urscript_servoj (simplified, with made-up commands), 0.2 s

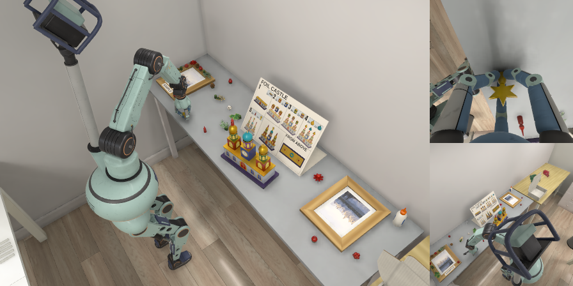R joints -31 47 97 -9 30 80, 417 275 15, -1 -1 -100, 76 -65 0, 10, tips 0 -11 145, 12 6 145, -12 7 146. Torso joints 272. Base. Camera -157 -1135 1474, 30 58 -75, 82 -56 -10
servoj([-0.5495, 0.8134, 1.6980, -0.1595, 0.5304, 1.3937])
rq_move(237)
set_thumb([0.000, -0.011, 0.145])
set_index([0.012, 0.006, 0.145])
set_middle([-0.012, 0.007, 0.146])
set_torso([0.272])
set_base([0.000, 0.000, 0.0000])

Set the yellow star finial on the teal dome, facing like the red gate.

servoj([-0.5496, 0.8111, 1.6988, -0.1592, 0.5317, 1.3935])
rq_move(255)
set_thumb([0.000, 0.003, 0.137])
set_index([-0.009, -0.004, 0.132])
set_middle([0.008, -0.004, 0.132])
